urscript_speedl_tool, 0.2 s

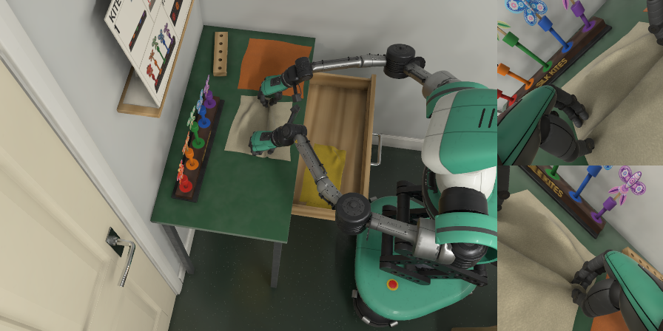R 45 1518 1014, -3 100 0, -100 -3 7, 0, tips 16 42 122, 23 57 125, 7 56 124, -10 43 56, -22 42 51. L 13 1517 820, -2 100 0, 96 2 -28, 25, tips 15 -19 125, 24 -62 126, 7 -56 126, -10 -40 66, -21 -39 60. Base. Camera 2293, -2 89 45, 100 2 0

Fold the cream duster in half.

speedl(in_tool([0.000, -0.001, -0.026, 0.00, 0.00, 0.00]), a=5) # right
rq_move(183) # right
set_thumb([-0.005, -0.130, 0.025]) # right
set_index([0.003, 0.105, 0.014]) # right
set_middle([0.002, 0.101, 0.015]) # right
set_ring([0.001, -0.008, 0.029]) # right
set_little([0.002, -0.006, 0.034]) # right
speedl(in_tool([0.001, 0.001, -0.025, 0.00, 0.00, 0.00]), a=5) # left
rq_move(113) # left
set_thumb([0.000, 0.063, -0.001]) # left
set_index([0.001, -0.052, 0.001]) # left
set_middle([-0.005, -0.064, -0.001]) # left
set_ring([0.000, 0.000, 0.000]) # left
set_little([0.000, 0.000, 0.000]) # left
set_base([0.000, 0.000, 0.00])
